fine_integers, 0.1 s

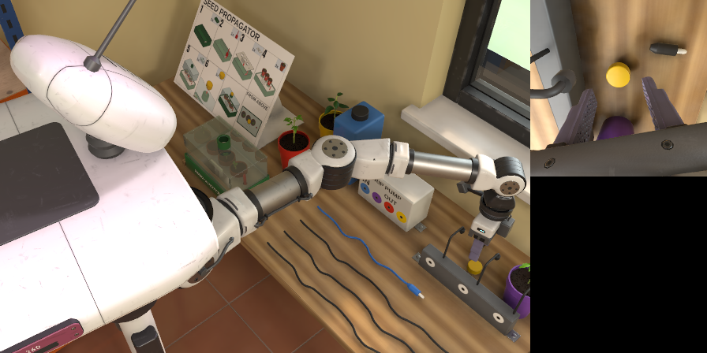R 885 -166 82, -7 -6 -100, 94 34 -8, 52. Base. Camera 70 -627 1217, 33 59 -74, 86 -51 -2
88456,-16624,8173,-17849,-25548,1337,5164,0,0,0

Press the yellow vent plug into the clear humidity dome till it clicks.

88473,-16702,7871,-17829,-25573,1322,5164,4,2,0
